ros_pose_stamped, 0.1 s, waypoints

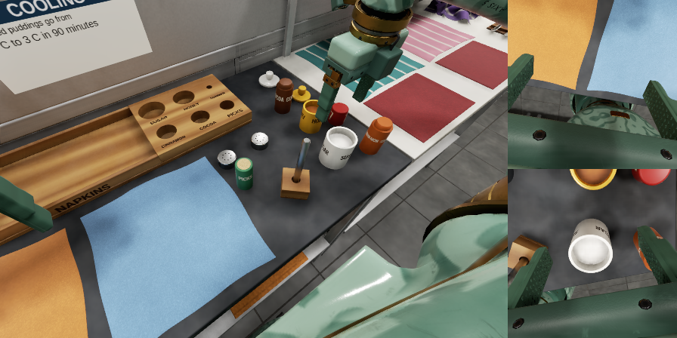R 385 -361 120, 4 0 -100, 0 -100 0, 86. L 389 138 181, 0 0 -100, 0 -100 0, 110. Base. Head -34 54. Camera 198 -41 387, 48 -33 -81, -57 -82 0
right_pose: {position: {x: 0.3853, y: -0.3607, z: 0.1202}, orientation: {x: -1.000, y: -0.001, z: -0.022, w: 0.002}}
right_gripper: {position: 0.0860}
left_pose: {position: {x: 0.3885, y: 0.1380, z: 0.1810}, orientation: {x: 1.000, y: 0.000, z: 0.000, w: 0.000}}
left_gripper: {position: 0.1100}
base: {forward: 0.0000, left: 0.0000, turn_left: 0.000}
head: {pan: -0.601, tilt: 0.949}

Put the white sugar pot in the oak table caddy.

right_pose: {position: {x: 0.3551, y: -0.3495, z: 0.0872}, orientation: {x: -1.000, y: -0.001, z: -0.021, w: 0.003}}
right_gripper: {position: 0.0800}
left_pose: {position: {x: 0.3884, y: 0.1383, z: 0.1809}, orientation: {x: 1.000, y: 0.000, z: 0.000, w: 0.000}}
base: {forward: 0.0002, left: -0.0007, turn_left: 0.000}
head: {pan: -0.596, tilt: 0.941}
